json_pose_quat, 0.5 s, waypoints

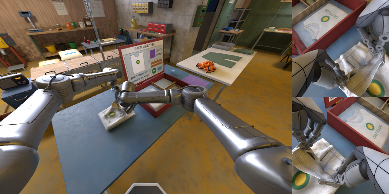R 610 151 82, -28 45 -85, 70 -51 -50, 0, tips 18 45 134, 25 52 135, 7 57 136, -11 52 131. L 716 239 82, -40 36 -85, -38 78 50, 0, tips 18 -48 134, 26 -53 135, 7 -58 137, -11 -52 131. Base. Head 0 42. Camera 141 2 650, 74 0 -67, 0 -100 0
{"right": {"position": [0.610, 0.151, 0.082], "rotation": [0.274, -0.868, -0.413, 0.033], "gripper": 0.000, "thumb": [0.018, 0.045, 0.134], "index": [0.025, 0.052, 0.135], "middle": [0.007, 0.057, 0.136], "ring": [-0.011, 0.052, 0.131]}, "left": {"position": [0.716, 0.239, 0.082], "rotation": [0.153, 0.242, -0.930, -0.231], "gripper": 0.000, "thumb": [0.018, -0.048, 0.134], "index": [0.026, -0.053, 0.135], "middle": [0.007, -0.058, 0.137], "ring": [-0.011, -0.052, 0.131]}, "base": [0.000, 0.000, 0.000], "head": [-0.002, 0.733]}

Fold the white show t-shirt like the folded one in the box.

{"right": {"position": [0.623, 0.133, 0.045], "rotation": [0.298, -0.860, -0.413, 0.040], "thumb": [0.023, 0.084, 0.113], "index": [0.019, 0.031, 0.124], "middle": [0.006, 0.043, 0.129]}, "left": {"position": [0.729, 0.223, 0.045], "rotation": [0.164, 0.245, -0.922, -0.252], "thumb": [0.023, -0.085, 0.113], "index": [0.019, -0.031, 0.125], "middle": [0.006, -0.043, 0.129]}}
